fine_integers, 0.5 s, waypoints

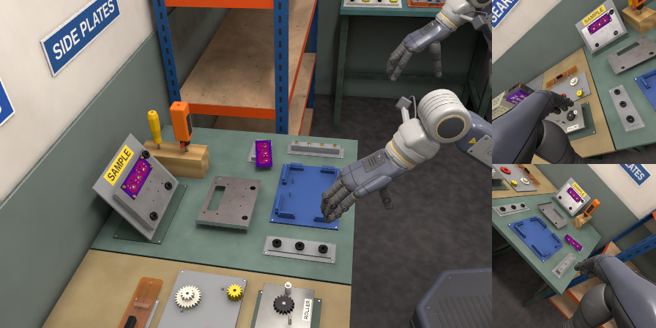R 344 -254 265, 0 0 -100, 100 0 0, 96, tips 15 -12 123, 21 106 124, 4 106 125, -13 107 122, -28 104 102. L 587 185 237, 0 0 -100, -100 0 0, 96, tips 15 12 123, 21 -106 124, 4 -106 125, -13 -107 122, -28 -104 102. Base. Camera 783 807 864, 1 -78 -63, -100 3 -6
34417,-25419,26499,-22221,-22191,5,9600,1492,-1200,12307,2112,10562,12425,393,10631,12533,-1256,10666,12164,-2816,10434,10224,58686,18510,23681,22213,-22208,-17,9600,1501,1198,12309,2112,-10566,12424,401,-10620,12530,-1257,-10691,12154,-2817,-10436,10223,0,0,0

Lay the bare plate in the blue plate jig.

34075,-25612,26506,-22221,-22192,-44,9600,1492,-1200,12307,2112,10562,12425,393,10631,12533,-1256,10666,12164,-2816,10434,10224,58356,18329,23943,22234,-22230,-15,9600,1501,1198,12309,2112,-10566,12424,401,-10620,12530,-1257,-10691,12154,-2817,-10436,10223,2413,1505,93
